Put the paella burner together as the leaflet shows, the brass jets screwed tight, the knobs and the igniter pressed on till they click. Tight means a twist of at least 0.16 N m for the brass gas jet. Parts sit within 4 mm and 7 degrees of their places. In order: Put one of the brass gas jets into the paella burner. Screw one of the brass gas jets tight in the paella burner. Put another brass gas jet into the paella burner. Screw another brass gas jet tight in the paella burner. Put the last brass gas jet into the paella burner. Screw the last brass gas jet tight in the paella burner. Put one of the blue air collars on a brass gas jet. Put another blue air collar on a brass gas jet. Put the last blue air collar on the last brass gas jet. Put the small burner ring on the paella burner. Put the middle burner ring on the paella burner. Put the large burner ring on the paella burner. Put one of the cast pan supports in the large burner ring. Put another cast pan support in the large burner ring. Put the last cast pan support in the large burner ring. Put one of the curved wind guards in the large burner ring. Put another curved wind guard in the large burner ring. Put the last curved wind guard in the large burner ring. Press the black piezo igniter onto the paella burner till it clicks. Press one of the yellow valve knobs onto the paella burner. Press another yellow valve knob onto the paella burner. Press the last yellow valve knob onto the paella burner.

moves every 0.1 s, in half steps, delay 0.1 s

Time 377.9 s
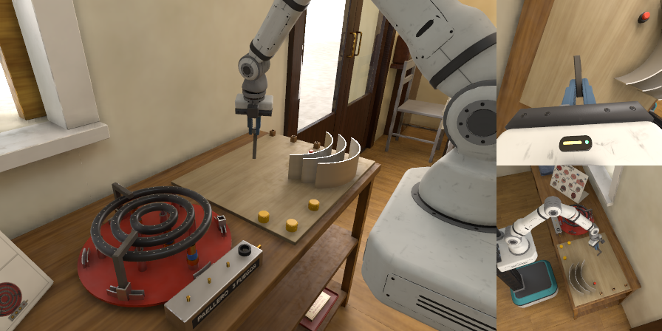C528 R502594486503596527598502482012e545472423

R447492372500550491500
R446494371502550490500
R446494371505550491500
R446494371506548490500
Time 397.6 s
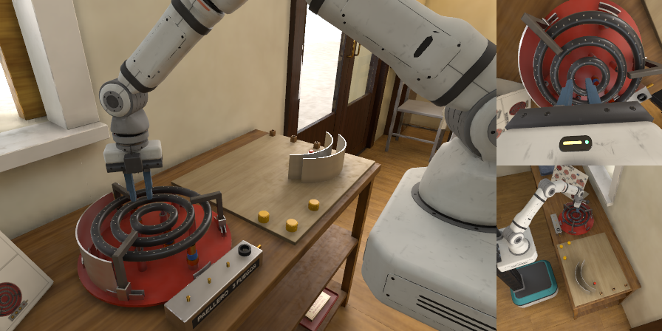C528 R441599402499600500597501522024e511484383

R623500576501524497500
R623500576501522497500
R623500576501522497500
R623500578500524500500
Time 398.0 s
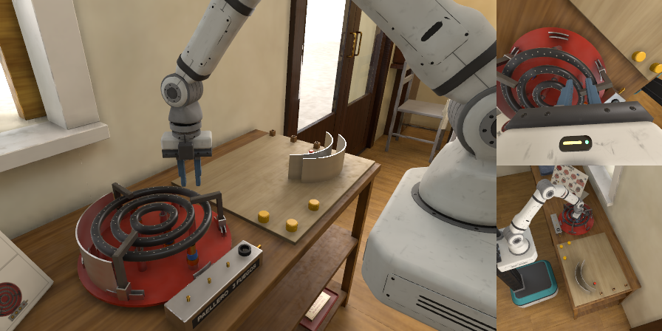C528 R467599418500600500600500506024e523472392

R624500577500524500500
R623500576499524498500
R623500576501524497500
R622500577501522497500
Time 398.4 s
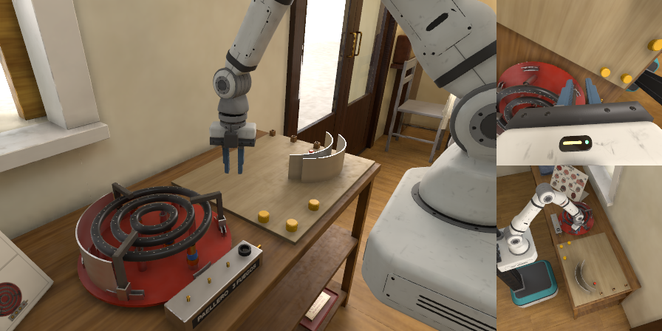C528 R492599434499600499599501488024e535465402

R623500578502522499500
R623502578500524500500
R623500578499524498500
R623500578501524497500
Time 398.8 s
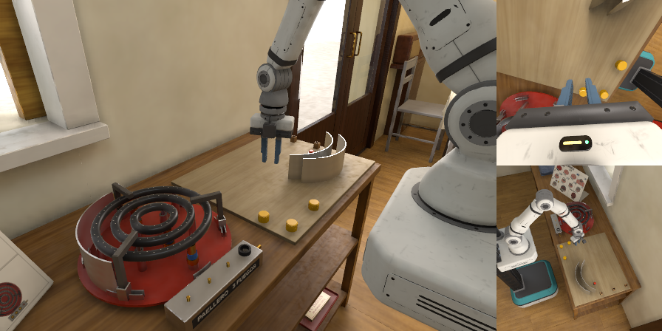C528 R518599450499600499596501472024e549462412

R622500577501522497500
R623502578502522499500
R623502578502524499500
R623502578499524498500
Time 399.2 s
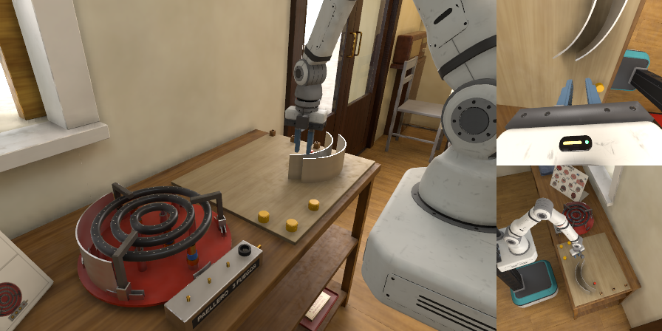C528 R543600466499600500590501456024e563461422

R623500578499522498500
R620500577501522497500
R604502567502520499500
R579506553502516499500
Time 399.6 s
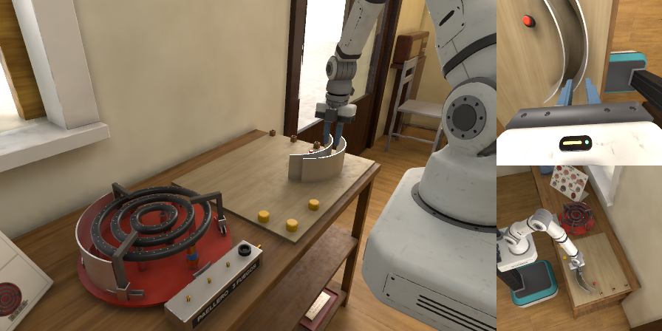C528 R568600482500600500582500442024e577464430

R551516535
R525524519501504497500
R508520507499502498500
R502506504
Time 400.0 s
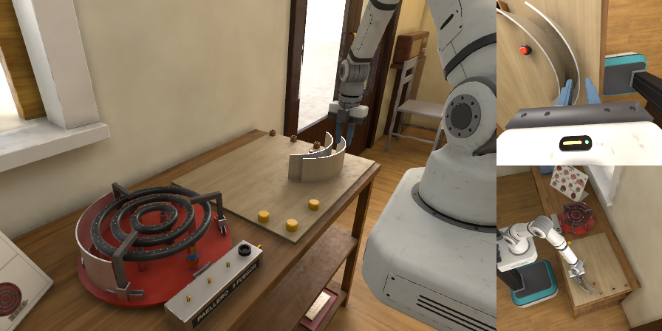C528 R577603488500600500578500437024e584468435

hold
hold
hold
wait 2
R499518498
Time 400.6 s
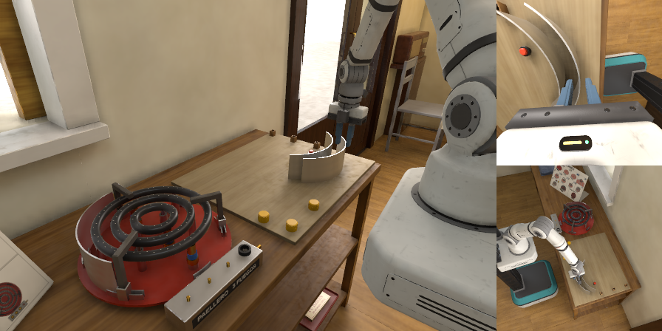C528 R577603488500600500578500437024e584468436

R498534496503500501500
R499546498
R500544500
R500540500
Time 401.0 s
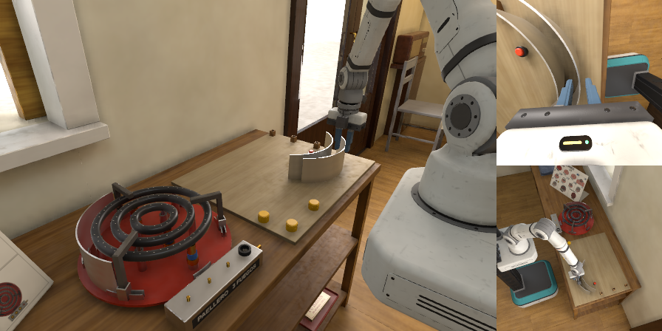C528 R577609488500600501578501437024e584472439

R500532500
R498518501
hold
R500500500
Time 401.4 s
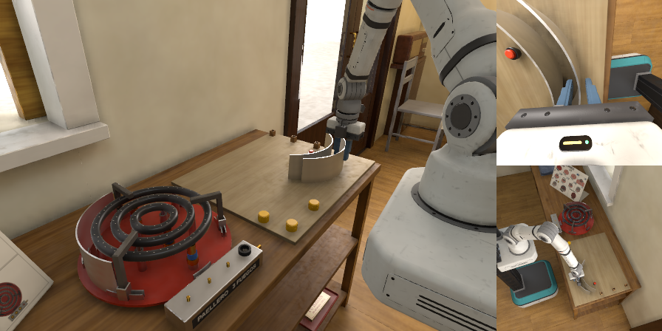C528 R577616488500600501578501437024e583476443

R502500499500500500476
hold
hold
hold
hold
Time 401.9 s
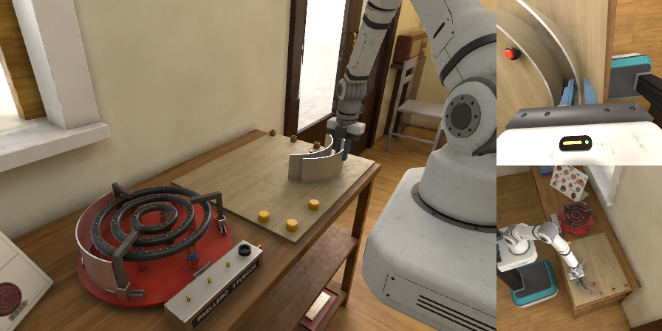C528 R577616488500600501578501437012e583476443

hold
hold
hold
R500480500
R500458500
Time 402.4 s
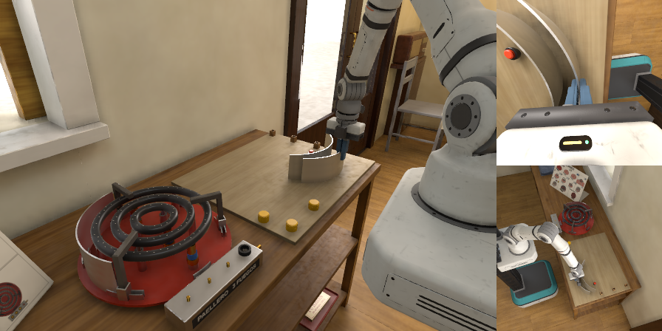C528 R577616488500600500578500437004e583476443

R500430500
R497410499502498499500
R489402496502494499500
R482406491500490500500
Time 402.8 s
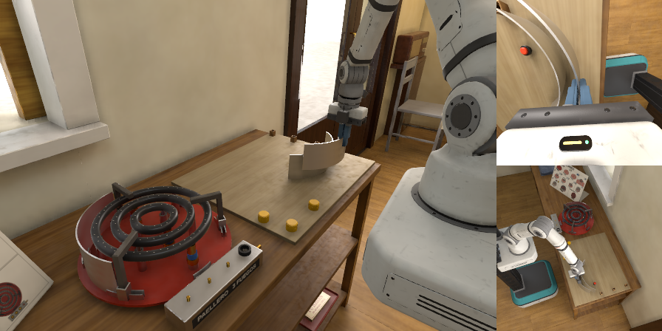C528 R577601488500600501578501438004e584468436

R472424487498484501500
R460444486500480500500
R446466480500472500500
R431482473500464500500
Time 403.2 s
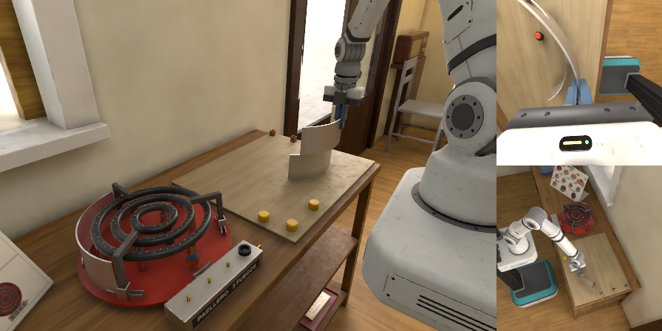C528 R570587485500600501585500448004e582459425

R415498466500456500500
R398508460500448500500
R386514458500442500500
R380514458498440501500
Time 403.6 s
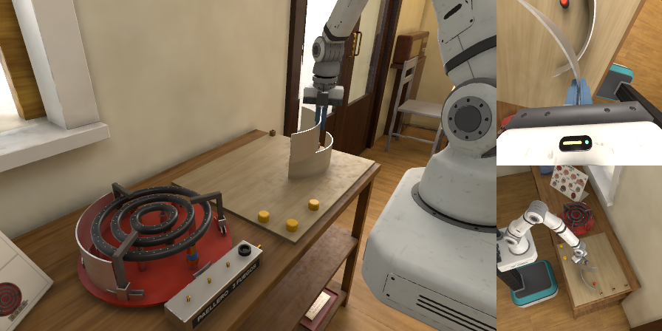C528 R551587477501600501598500480004e574457421

R377514457498440501500
R374514457499438503500
R372514456501438502500
R371514454501440502500
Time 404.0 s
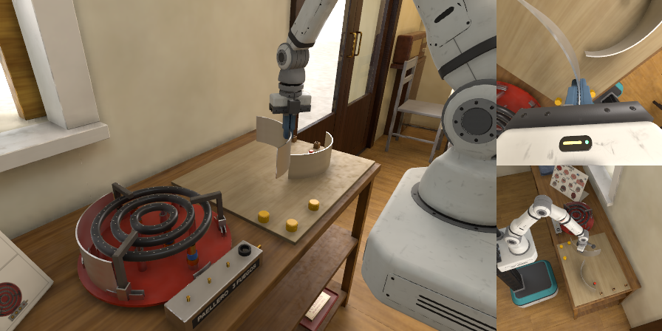C528 R526590468500600501597500524004e560460418

R369514455498440501500
R369514455498440501500
R369514455501440502500
R369514455501440502500
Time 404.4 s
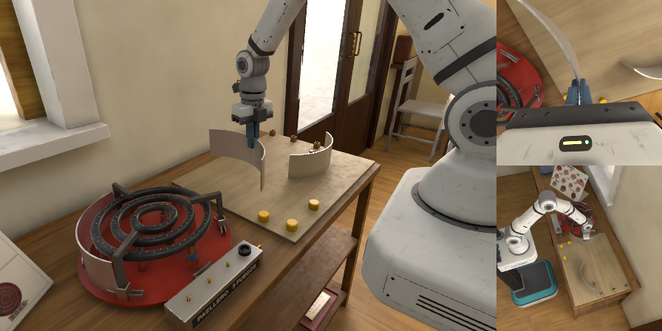C528 R499593458501600501578499562004e545466414

R369512455498442501500
R371512454498444501500
R378512455499446503500
R388512457501450502500
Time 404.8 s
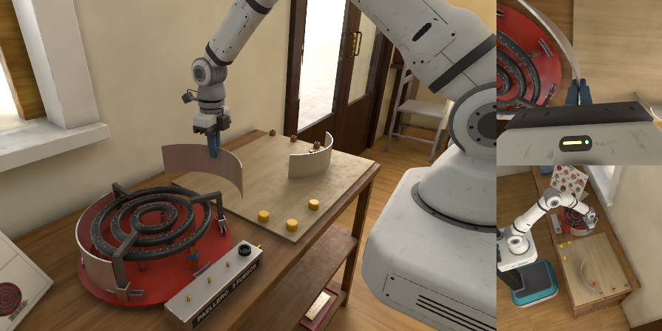C528 R472596448501600500546499589004e530474409

R407510463501460502500
R426508471501468502500
R450512480498478501500
R468520489498486501500
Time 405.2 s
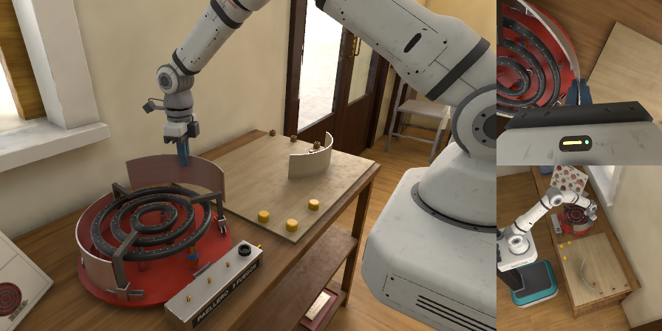C528 R454599441500600501520499598004e520483405

R484528494
R495530498500498500500
R499518498
hold
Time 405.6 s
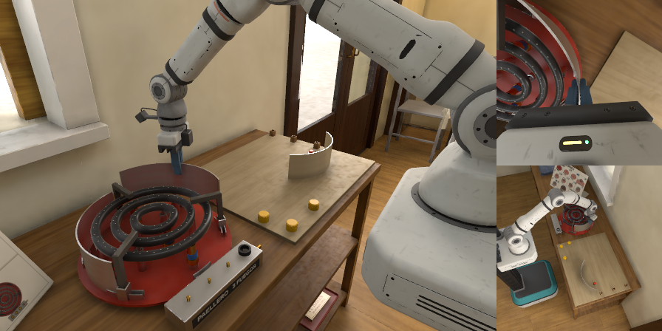C528 R451605440500600501515499599004e516489405

R500498500
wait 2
R501498497
R501500493
R500502491499500503500
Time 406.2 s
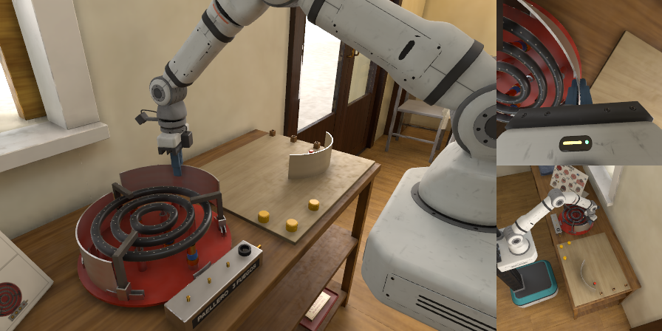C528 R451605440500600501515499599004e516489405

R497504490
R497504490
R500506491
R500508496
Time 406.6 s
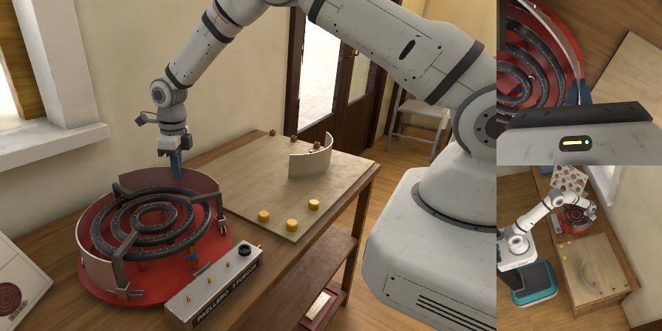C528 R450606438499600500515500599004e515489404

R501508497
R499508498
R499510498
R500510500
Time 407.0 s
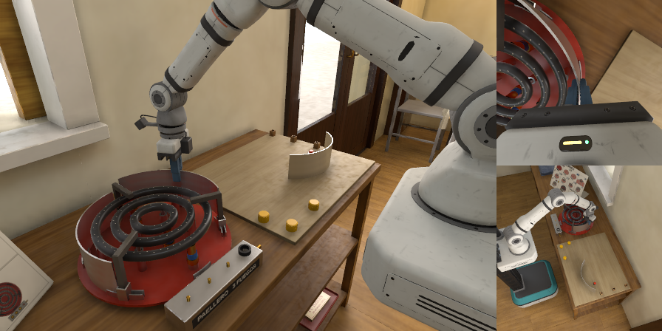C528 R450608437499600500515500599004e515490404

R502510499
R502508499
R502508499
R500510500
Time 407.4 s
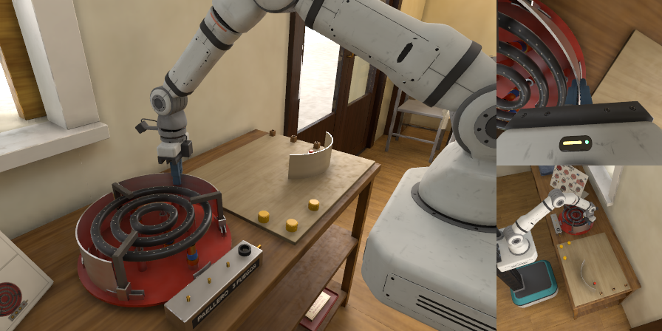C528 R450611437499600500515500599004e514492405

R500510500
R500510500
R500508500
R500508500
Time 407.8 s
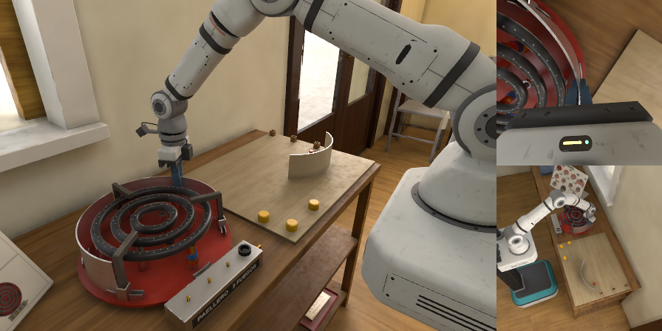C528 R450613437499600500515500599004e513493405

R500508500
R500508500
hold
hold
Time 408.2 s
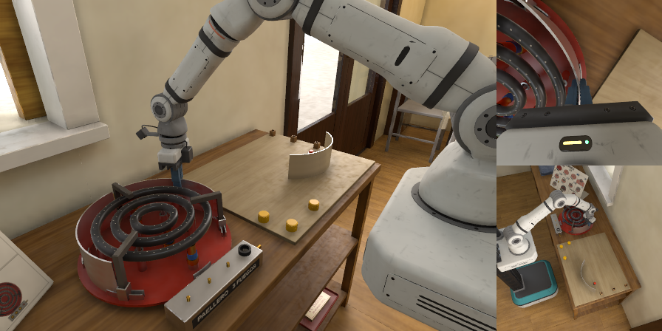C528 R450615437499600500515500599004e513495405

R500498500500500500500
hold
hold
hold
hold
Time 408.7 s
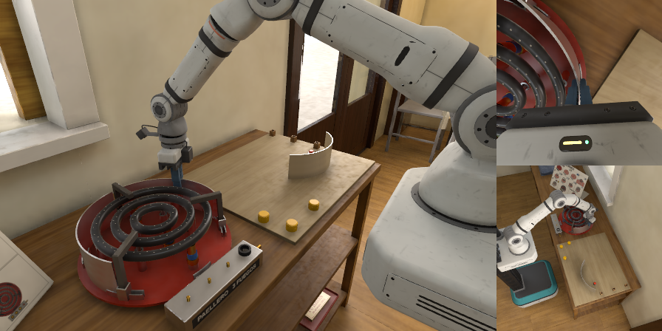C528 R450615437499600500515500599004e513495405

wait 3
R500498500500500500515
R500498500500500500513
hold
R502500499
hold
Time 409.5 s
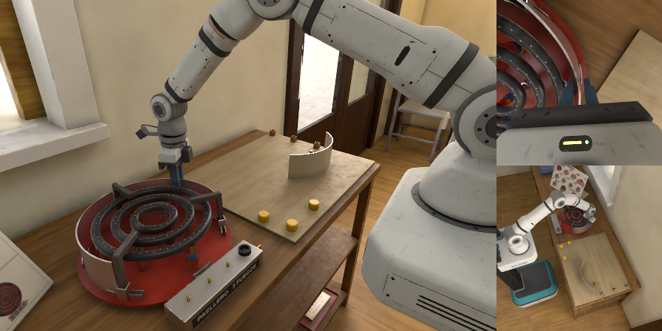C528 R450614437499600500515500599019e513495405

hold
hold
hold
R500480500
R502460499
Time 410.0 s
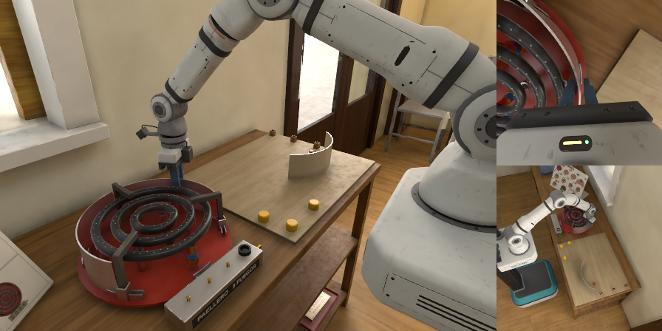C528 R450614437499600500515500599017e513495405

R505446502
R512446506500496500507
R529462515500492500500
R554480525500486500500
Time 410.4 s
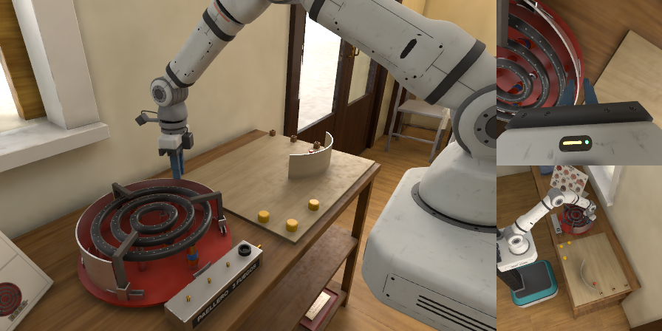C528 R452604438499600500514500599017e516488404

R584492539500480500500
R605496551500474500500
R619496558500470500500
R623496560500468500500
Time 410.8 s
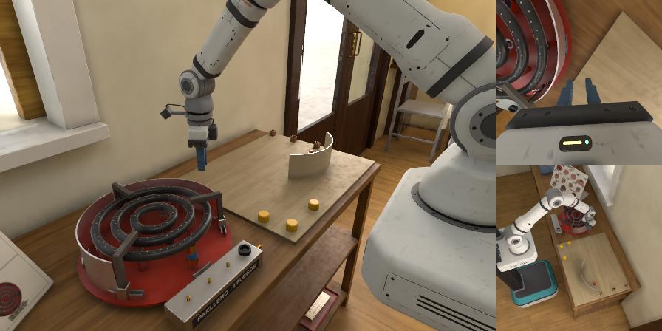C528 R470602447499600500498500600024e524480409

R625496560499468498500
R625498560501468497500
R624498558502468499500
R622496559500468500500
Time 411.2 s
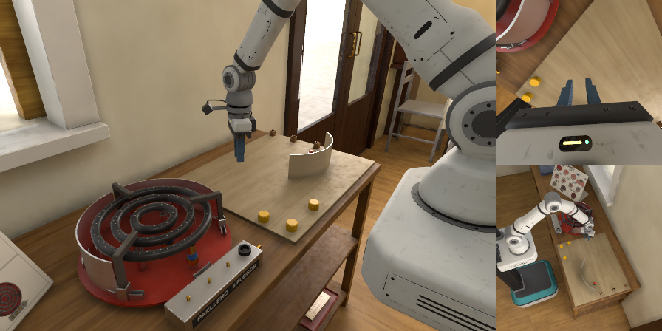C528 R495602460499600500475500597024e537473417

R625496560499468498500
R623496560501468497500
R623498560502468499500
R625496560500468500500
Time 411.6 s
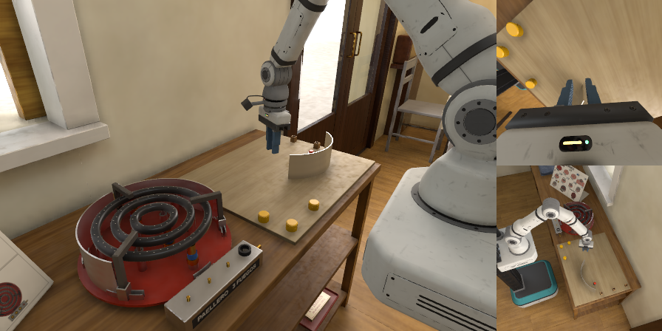C528 R521601472499600500454500589024e551469424

R625496560500468500500
R622498559501468497500
R619498558501468497500
R617498557500468500500
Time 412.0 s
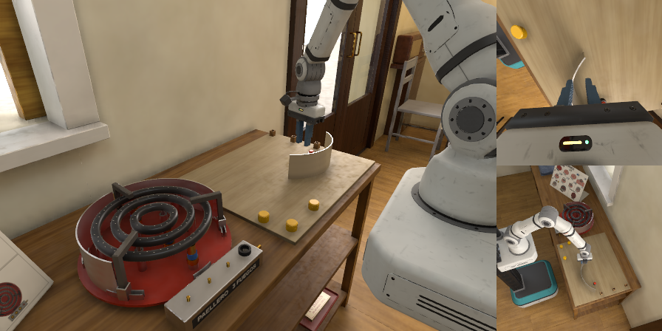C528 R546601485499600500435500576024e565468431

R600498549500474500500
R576504537502480499500
R544514521502488499500
R523524511
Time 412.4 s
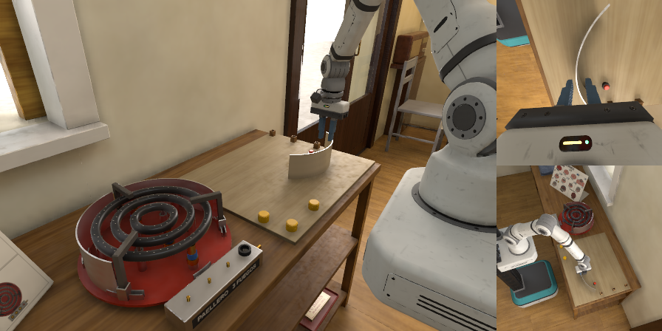C528 R565601494499600500423499563024e577470436

R509518505499498498500
hold
hold
hold
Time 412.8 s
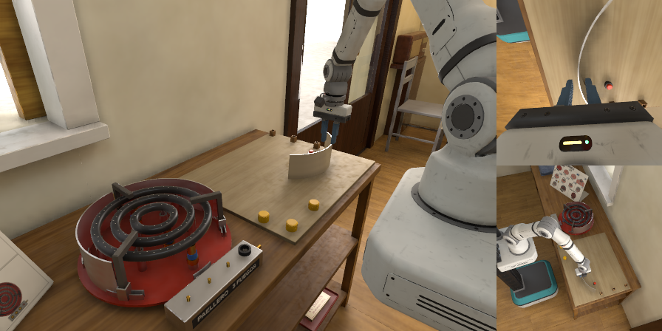C528 R567604495500600499421500562024e578472439

hold
R500516500502500499500
R501532497
R501544497
R502544499
